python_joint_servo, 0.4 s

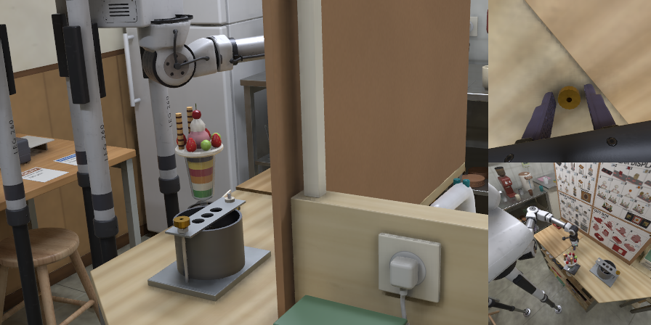R joints -48 94 102 129 94 79 -44, 595 -99 14, -1 0 -100, 61 79 0, 39. Torso joints 665. Base. Camera 1065 -1463 551, -39 87 -29, 92 39 -6
arm.servo_j([-0.831, 1.639, 1.778, 2.248, 1.642, 1.370, -0.761])
arm.gripper.move(0.039)
torso.move(0.665)
base.move(0.000, 0.000, 0.000)

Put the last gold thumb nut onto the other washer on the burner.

arm.gripper.move(0.000)
